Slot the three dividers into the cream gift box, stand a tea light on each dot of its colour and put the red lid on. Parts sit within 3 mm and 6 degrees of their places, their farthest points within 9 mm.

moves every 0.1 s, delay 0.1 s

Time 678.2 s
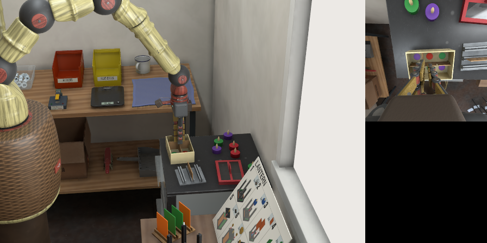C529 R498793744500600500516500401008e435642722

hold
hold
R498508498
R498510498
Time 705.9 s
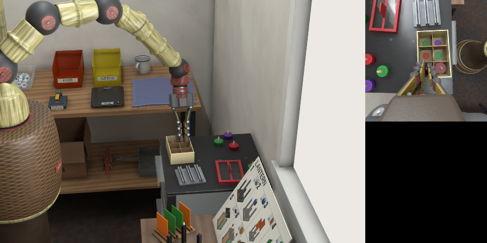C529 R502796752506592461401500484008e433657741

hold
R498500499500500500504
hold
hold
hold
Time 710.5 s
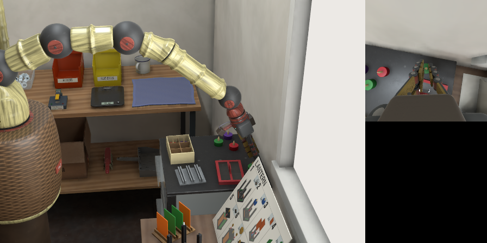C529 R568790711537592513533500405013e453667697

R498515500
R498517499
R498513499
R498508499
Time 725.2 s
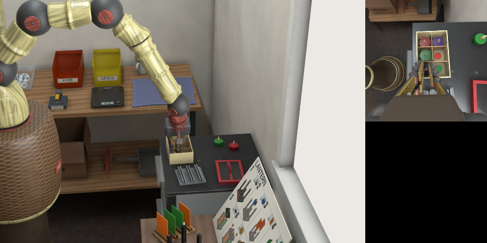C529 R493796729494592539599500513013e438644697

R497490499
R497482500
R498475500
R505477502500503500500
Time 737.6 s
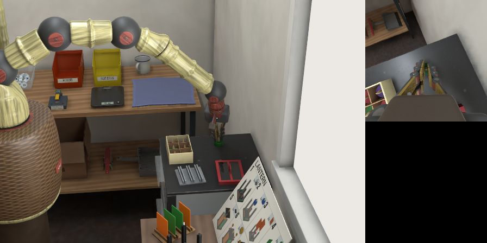C529 R538798758509592538597500476008e450668713

R498489498
R494478495500498499500
R486467488500496499500
R476465480500493500500
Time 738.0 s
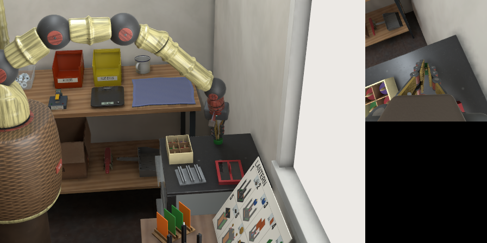C529 R536792756509592539598499479008e448661712

R467472472500491500500
R462483467499489501500
R460492465499488501500
R460497466500488501500
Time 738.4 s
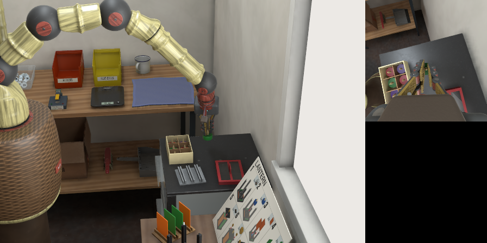C529 R522784745504592539600499492008e442648706

R460499467500488501500
R464498470500489501500
R470498475500490500500
R477499481500493500500
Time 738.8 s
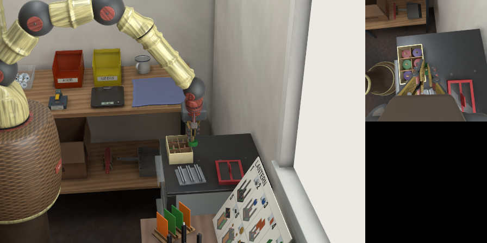C529 R508784733498592540600499507008e438642699

R484499487499496501500
R491499492499498501500
hold
R498498499500499500500
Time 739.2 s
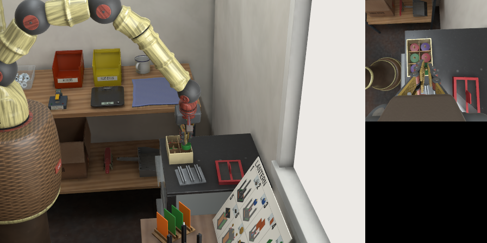C529 R504784730496592539599500511008e437640698

hold
R499498499
hold
R499503499
R499508499
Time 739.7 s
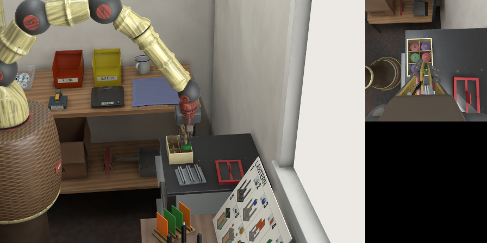C529 R504784730496592539599500511008e437641698

R498514499
R499517499
R499519499
R499518499
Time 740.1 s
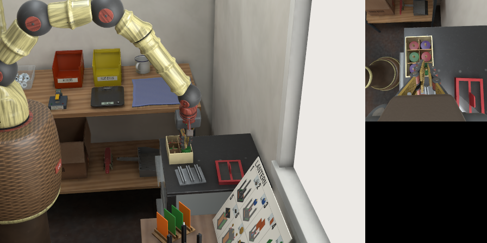C529 R504790730496592539599500511008e439646698

R498514499
R499508499
R498503499
R498501499
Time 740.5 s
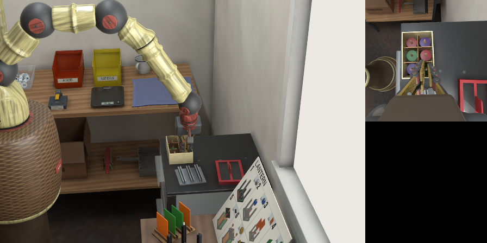C529 R504796730496592539599500511008e441649698

hold
hold
R498500499500500500504
hold
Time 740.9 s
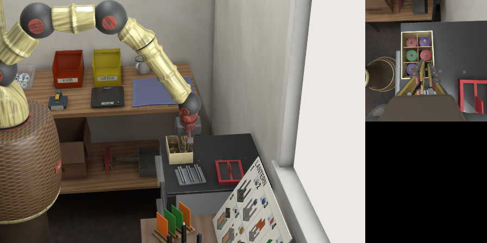C529 R504796730496592539599500511008e441650698

hold
hold
hold
hold
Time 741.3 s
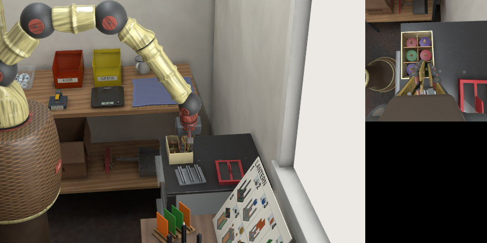C529 R504796730496592539599500511012e441650698

R498496500
R498490500
R499482500
R499476499
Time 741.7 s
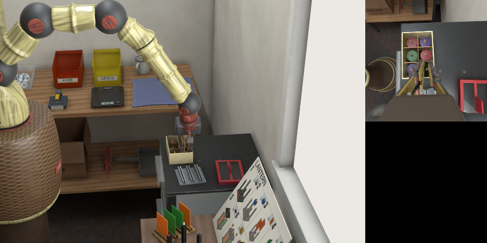C529 R504794730496592539599500511012e440647698

R504476495498500500500
R514480489495501500500
R528489482492501499500
R540497477490502499500
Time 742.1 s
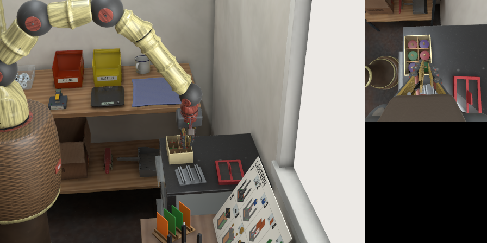C529 R507786727496594535599500510012e439644698

R545503473488502499500
R547504472487503499500
R546503472486503498500
R544503472486502498500
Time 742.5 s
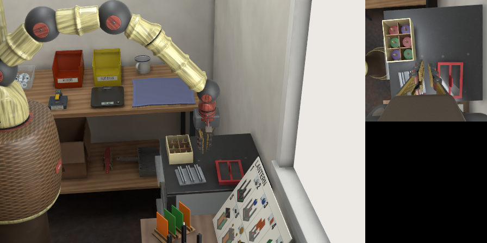C529 R526788717498598520600501507012e446653698

R540502475488502498500
R533502479490502498500
R525501484492501498500
R515500489494501499500
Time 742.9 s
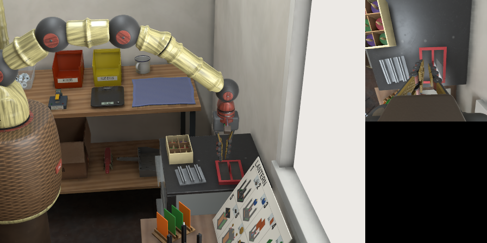C529 R542789707499600504600501505012e452665698

R508499494
hold
hold
Re505504501
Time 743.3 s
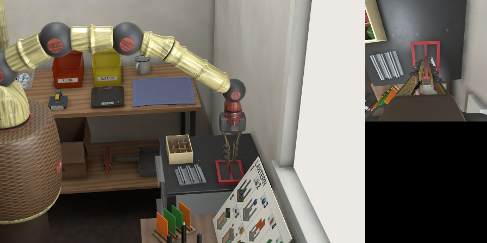C529 R545790705499600500600501504012e453668698

hold
hold
hold
R498504499
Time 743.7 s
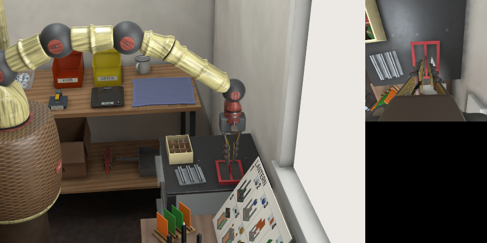C529 R545790705500600500600500504012e453667698

R498511499
R498518500
R499520500
R498516500
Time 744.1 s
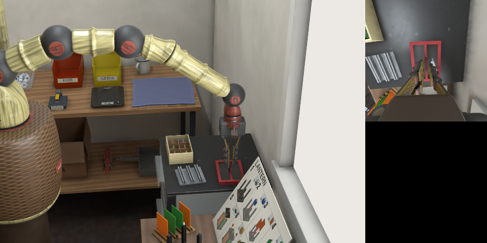C529 R545796705500600500600500504012e454672699

R497511499
R499503499500500499500
hold
R498498499
